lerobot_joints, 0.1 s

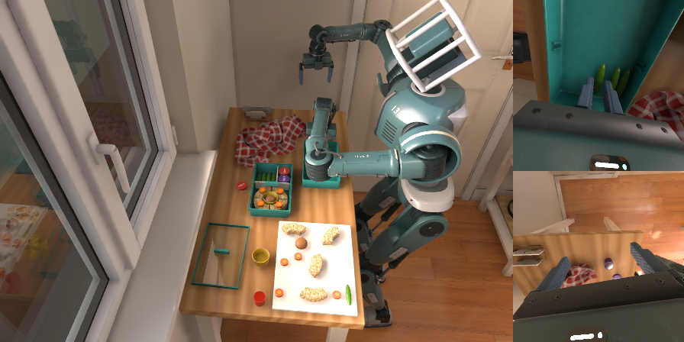R joints 121 84 -109 115 -83 100 -70, 359 -402 153, 0 -1 -100, -98 -19 1, 110. L joints 80 0 -90 98 -100 92 7, 337 -90 31, 0 0 -100, 100 0 0, 19. Torso joints 414. Base. Camera 438 1136 1099, 9 -71 -70, -100 -10 -3
{"right_j1.pos": 121.1, "right_j2.pos": 84.2, "right_j3.pos": -109.1, "right_j4.pos": 115.2, "right_j5.pos": -82.6, "right_j6.pos": 99.9, "right_j7.pos": -70.0, "right_grip.pos": 100, "left_j1.pos": 79.7, "left_j2.pos": 0.2, "left_j3.pos": -89.6, "left_j4.pos": 97.7, "left_j5.pos": -100.4, "left_j6.pos": 91.7, "left_j7.pos": 7.1, "left_grip.pos": 17, "t1.pos": 414.2, "forward.pos": 0.0, "left.pos": 0.0, "turn_left.pos": 0.0}

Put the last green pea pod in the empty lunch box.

{"right_j1.pos": 121.1, "right_j2.pos": 84.2, "right_j3.pos": -109.1, "right_j4.pos": 115.2, "right_j5.pos": -82.6, "right_j6.pos": 100.0, "right_j7.pos": -70.0, "right_grip.pos": 100, "left_j1.pos": 82.5, "left_j2.pos": 1.1, "left_j3.pos": -86.5, "left_j4.pos": 99.6, "left_j5.pos": -96.9, "left_j6.pos": 94.5, "left_j7.pos": 7.8, "left_grip.pos": 17, "t1.pos": 414.2, "forward.pos": 0.0, "left.pos": 0.0, "turn_left.pos": 0.0}
